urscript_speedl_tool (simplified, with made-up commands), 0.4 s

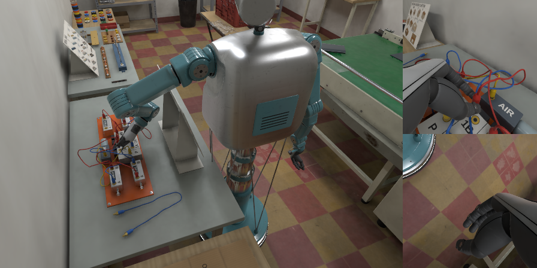R 620 1225 1075, 45 70 -55, -16 67 72, 25, tips 15 27 124, 21 67 125, 4 67 126. L -378 890 923, -69 72 2, 3 0 100, 3, tips 12 -33 125, 16 -56 126, 6 -45 63. Base. Camera 1795, 1 67 75, 100 -2 0

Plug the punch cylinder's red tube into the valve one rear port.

right: speedl(in_tool([0.000, 0.000, 0.000, 0.00, 0.00, 0.00]), a=5)
right: rq_move(188)
right: set_thumb([0.000, 0.000, 0.000])
right: set_index([0.000, 0.000, 0.000])
right: set_middle([0.000, 0.000, 0.000])
left: speedl(in_tool([0.000, 0.000, 0.000, 0.00, 0.00, 0.00]), a=5)
left: rq_move(255)
left: set_thumb([0.000, 0.000, 0.000])
left: set_index([0.000, 0.000, 0.000])
left: set_middle([0.000, 0.000, 0.000])
set_base([0.000, 0.000, 0.000])
